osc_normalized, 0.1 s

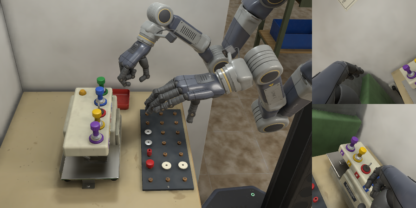R 524 -107 1012, -5 11 -99, 90 43 0, 19, tips 16 23 107, 17 71 108, 7 44 74, -10 40 66, -22 39 59. L 467 191 1138, 47 0 -88, -88 -1 -47, 96, tips 15 12 123, 21 -106 124, 4 -106 125, -13 -107 122, -28 -104 102. Base. Camera 610 819 1661, -13 -78 -62, -99 14 4

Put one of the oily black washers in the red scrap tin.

[0.127, 0.057, 0.016, 0.007, 0.007, 0.000, 0.60, 0.000, 0.000, 0.000, 0.000, 0.000, 0.000, 0.000, 0.000, 0.000, 0.000, 0.000, 0.000, 0.000, 0.000, 0.000, 0.000, 0.000, 0.000, 0.000, 0.000, 0.000, -1.00, 0.000, 0.000, 0.000, 0.000, 0.000, 0.000, 0.000, 0.000, 0.000, 0.000, 0.000, 0.000, 0.000, 0.000, 0.000, 0.000, 0.000, 0.000]
